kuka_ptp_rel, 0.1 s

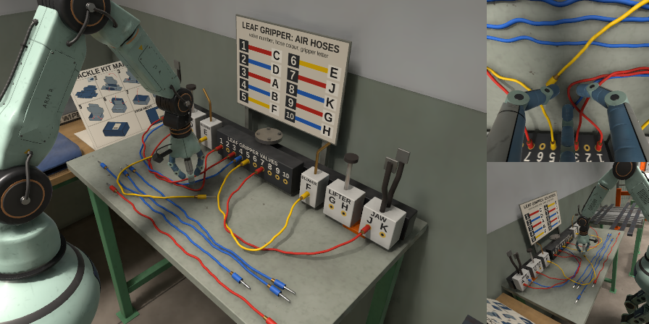R joints -5 22 119 -5 27 -52, 432 34 74, 10 -2 -100, 48 87 3, 30, tips 0 -23 147, 20 11 147, -21 11 147. Torso joints 290. Base. Camera -135 -771 752, 59 60 -54, 71 -70 0

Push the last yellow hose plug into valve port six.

PTP_REL {A1 0.76, A2 1.34, A3 -0.28, A4 1.07, A5 0.28, A6 -0.31}
GRIP(29.5)
